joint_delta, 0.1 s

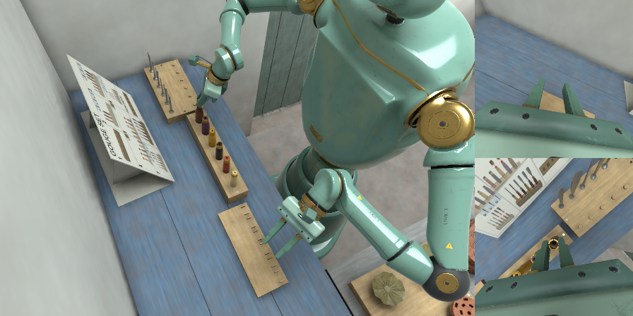R joints 36 58 -53 131 73 -118 -51, 400 -296 914, 37 -21 -91, -51 -86 -1, 18. L joints 45 55 -72 138 37 -113 -54, 438 246 965, 78 19 -60, 25 -97 1, 36. Torso joints 361. Base. Camera 688 425 1814, -28 -45 -85, -89 45 6

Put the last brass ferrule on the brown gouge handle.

R494499499493485515490482 B500500500
